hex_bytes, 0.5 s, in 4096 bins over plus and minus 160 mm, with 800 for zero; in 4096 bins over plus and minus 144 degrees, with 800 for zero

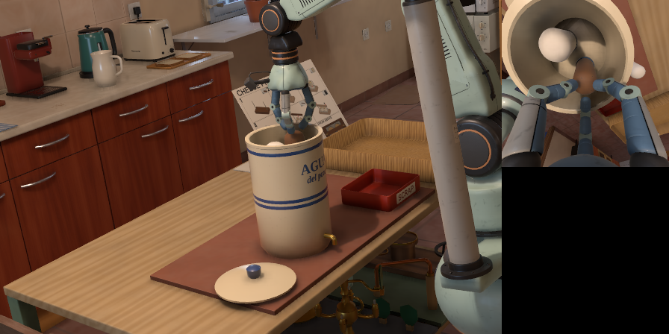R 33 511 1760, 0 100 0, 26 0 97, 27, tips 0 -22 147, 19 11 147, -18 11 147. Base. Camera 814, -4 32 95, 99 13 0

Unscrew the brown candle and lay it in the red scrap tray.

8008028397FF7FE959CF9800800800800800800800800800800800800
